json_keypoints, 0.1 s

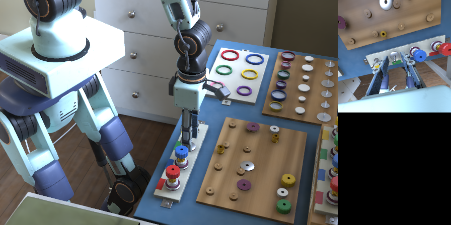R 400 69 50, 0 0 -100, 36 -93 0, 43. Base. Camera 949 -699 873, -49 61 -62, 78 63 0
{"arm": {"points": [399.7, 68.5, 170.0, 388.7, 97.9, 50.0, 411.6, 39.4, 50.0]}, "base": [0.0, 0.0, 0.000]}

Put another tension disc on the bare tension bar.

{"arm": {"points": [403.8, 74.9, 198.6, 392.8, 104.4, 78.6, 415.8, 45.8, 78.6]}, "base": [-0.2, -0.1, 0.000]}
